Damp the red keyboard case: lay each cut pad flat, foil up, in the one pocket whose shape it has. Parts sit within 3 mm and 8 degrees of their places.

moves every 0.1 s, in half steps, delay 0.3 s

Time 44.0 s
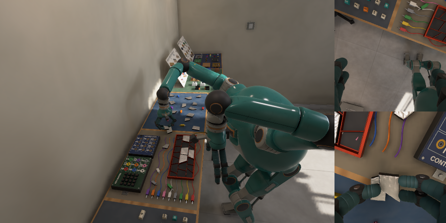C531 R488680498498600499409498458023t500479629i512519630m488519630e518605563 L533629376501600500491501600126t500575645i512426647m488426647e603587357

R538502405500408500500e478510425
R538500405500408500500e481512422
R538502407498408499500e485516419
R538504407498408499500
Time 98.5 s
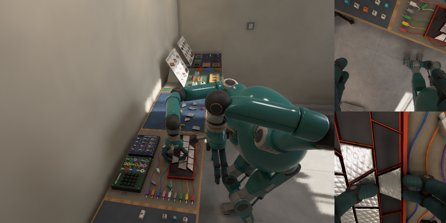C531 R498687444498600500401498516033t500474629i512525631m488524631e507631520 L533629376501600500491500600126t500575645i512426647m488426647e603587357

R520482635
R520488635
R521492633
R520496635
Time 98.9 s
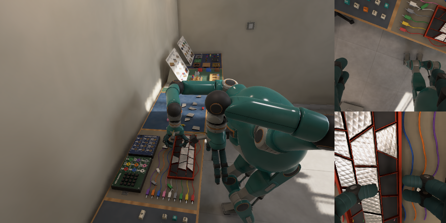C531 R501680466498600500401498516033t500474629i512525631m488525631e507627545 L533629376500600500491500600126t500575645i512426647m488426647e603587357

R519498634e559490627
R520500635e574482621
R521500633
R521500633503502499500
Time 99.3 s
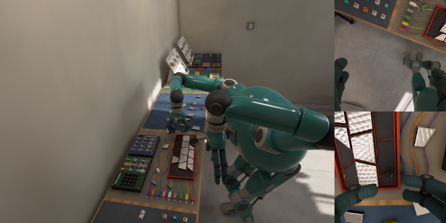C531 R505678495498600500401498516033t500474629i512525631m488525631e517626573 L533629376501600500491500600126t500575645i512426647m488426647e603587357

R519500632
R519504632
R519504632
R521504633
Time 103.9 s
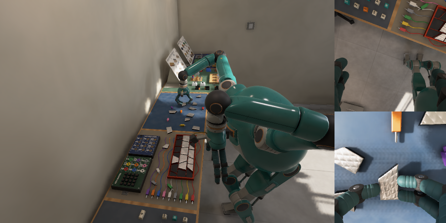C531 R519686585498600500402498517023t500478630i512518630m488518630e588609610 L533629376501600500491500600126t500575645i512426647m488426647e603587357

R506486365
R506492365
R506496365e366540473
R506498365
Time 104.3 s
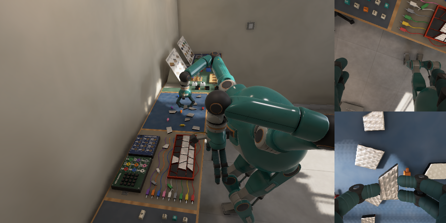C531 R521680557498600501401498517023t500478630i512518630m488518630e573613610 L533629376501600499491501600126t500575645i512426647m488426647e603587357

R506498365499502502500
R506502365
R506504363
R506508363498500499500e383520372
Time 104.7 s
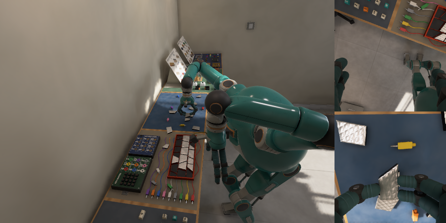C531 R522680528498600501402498517023t500478630i512518630m488518630e542621600 L533629376501600499491501600126t500575645i512426647m488426647e603587357

R507514366e405514366
R507520372e426516368
R507526407
R504526450
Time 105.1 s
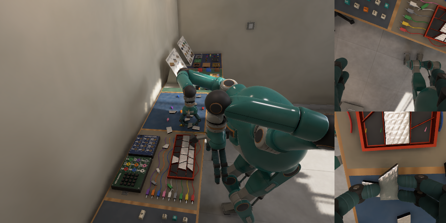C531 R523681499498600501402498517023t500478630i512518630m488518630e516626573 L533629376501600499491501600126t500575645i512426647m488426647e603587357

R502514481
hold
hold
hold
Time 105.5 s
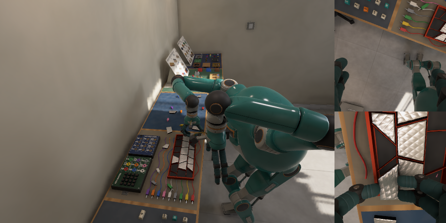C531 R524686486498600501402498517023t500478630i512518630m488518630e510630558 L533629376501600500491501600126t500575645i512426647m488426647e603587357

hold
hold
Rt500504498i500498500
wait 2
R502508501
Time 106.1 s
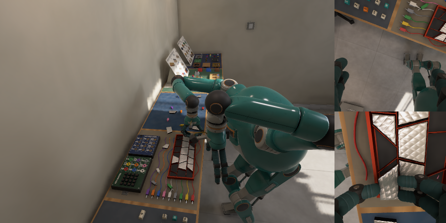C531 R524686486498600501402498517023t500478630i512518630m488518631e510630559 L533629376501600500491500600126t500575645i512426647m488426647e603587357

R502514501
R502516501
R500514500t500503499i500499500m500497499
R500510500t500501500m500499500
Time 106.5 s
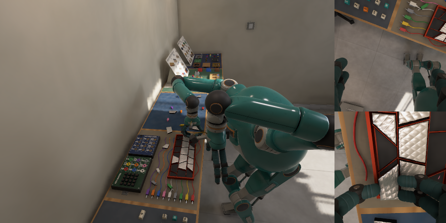C531 R525687486498600501402498517023t500478630i512518631m488518631e510631559 L533629376501600500491500600126t500575645i512426647m488426647e603587357

Rt500499500i500501500m500501500
R500500500t500498500i500502500m500503500
Rt500496500i500504500m500504500
Rt500499500i500504500m500504500
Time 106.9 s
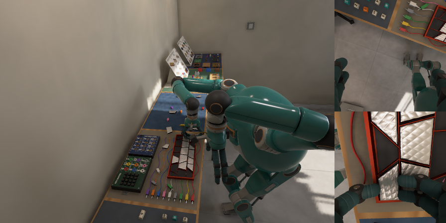C531 R525689486498600501402498517023t500478630i512518631m488518631e510632559 L533629376501600500491500600126t500575645i512426647m488426647e603587357

hold
hold
hold
hold
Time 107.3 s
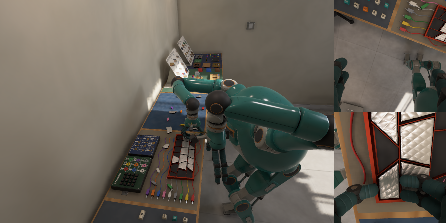C531 R525689486498600501402498517029t500476630i512522631m488522631e510632559 L533629376501600500491500600126t500575645i512426647m488426647e603587357

R500484500
R496466505
R482442523
R466426544
R451432564
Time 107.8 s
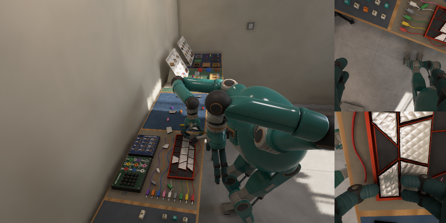C531 R524686486498600500402498517029t500476630i512522631m488522631e510630559 L533629376501600500491500600126t500575645i512426647m488426647e603587357

R440452579
R435468585
R432476588
R432480588e548488562
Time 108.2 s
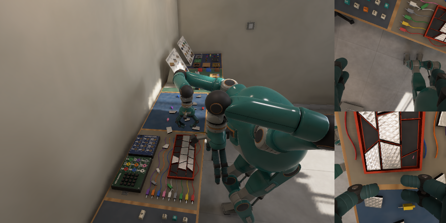C531 R515672499498600500402498517029t500476630i512522631m488522631e517623573 L533629376501600500491500600126t500575645i512426647m488426647e603587357

R433482585
R451486564
R470492539
R486494518
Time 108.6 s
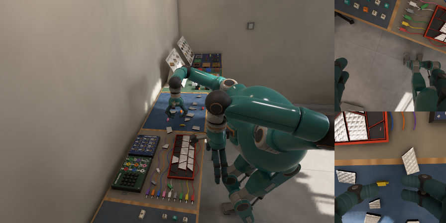C531 R500667517498600500402498517029t500476630i512522631m488522631e527621587 L533629376500600500491500600126t500575645i512426647m488426647e603587357

R496498505
hold
hold
hold
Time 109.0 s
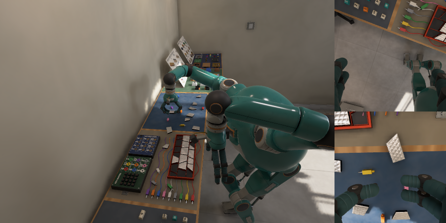C531 R496666523498600500402498517029t500476630i512522631m488522631e529621589 L533629376501600500491500600126t500575645i512426647m488426647e603587357

hold
B499503498
B497508496
B496514493
B494520491
B493525489
